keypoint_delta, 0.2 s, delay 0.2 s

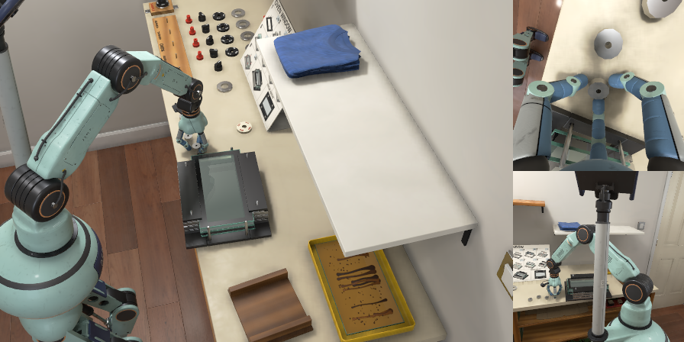R -248 1475 1498, 1 100 0, 97 -1 22, 33, tips 0 -24 146, 21 12 147, -21 12 147. Base. Camera 1491, -2 73 68, 100 3 0

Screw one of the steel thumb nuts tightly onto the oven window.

R500500500522500505478500495t500506500i492496498m508496498 B500500500
